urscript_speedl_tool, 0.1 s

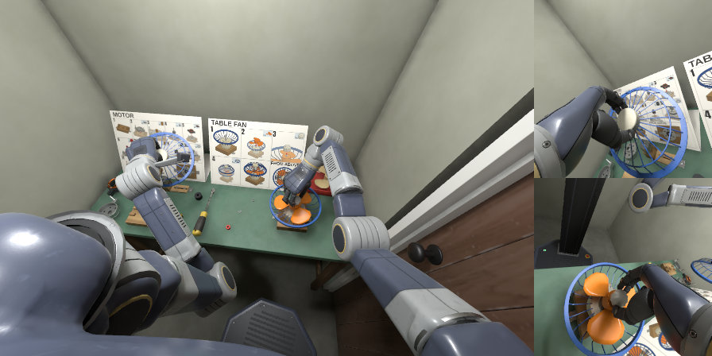R 106 590 376, 0 100 0, -79 0 -61, 31, tips 15 23 124, 24 69 125, 6 70 125, -10 40 66, -22 39 60. L -359 450 454, -20 84 50, 42 54 -73, 38, tips 16 -19 124, 23 -73 125, 6 -71 125, -10 -43 56, -22 -42 51. Base. Camera 740, 0 78 63, 100 0 0

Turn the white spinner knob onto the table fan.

speedl(in_tool([-0.005, 0.001, -0.003, 0.00, 0.00, 0.20]), a=5) # right
rq_move(180) # right
set_thumb([0.004, -0.025, 0.001]) # right
set_index([0.000, 0.000, 0.000]) # right
set_middle([0.000, -0.011, 0.000]) # right
set_ring([0.000, 0.000, 0.000]) # right
set_little([0.000, 0.000, 0.000]) # right
speedl(in_tool([0.000, 0.000, 0.000, 0.00, 0.00, 0.00]), a=5) # left
rq_move(196) # left
set_thumb([0.000, 0.000, 0.000]) # left
set_index([0.000, 0.000, 0.000]) # left
set_middle([0.000, 0.000, 0.000]) # left
set_ring([0.000, 0.000, 0.000]) # left
set_little([0.000, 0.000, 0.000]) # left
set_base([0.000, 0.000, 0.00])
